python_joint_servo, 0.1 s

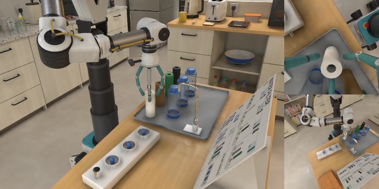R joints 46 39 -69 110 -124 93 123, 382 -88 108, 0 0 -100, -50 86 0, 57, tips 0 -35 200, 30 17 200, -30 17 200. Torso joints 485. Base. Camera 864 -853 609, -50 72 -48, 83 55 -3
arm.servo_j([0.805, 0.680, -1.199, 1.915, -2.164, 1.620, 2.153])
arm.gripper.move(0.057)
arm.move_thumb(0.000, -0.035, 0.200)
arm.move_index(0.030, 0.017, 0.200)
arm.move_middle(-0.030, 0.017, 0.200)
torso.move(0.485)
base.move(0.000, 0.000, 0.000)

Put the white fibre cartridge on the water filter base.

arm.servo_j([0.804, 0.681, -1.199, 1.916, -2.165, 1.619, 2.154])
arm.gripper.move(0.050)
arm.move_thumb(0.000, -0.029, 0.200)
arm.move_index(0.025, 0.014, 0.200)
arm.move_middle(-0.025, 0.014, 0.200)
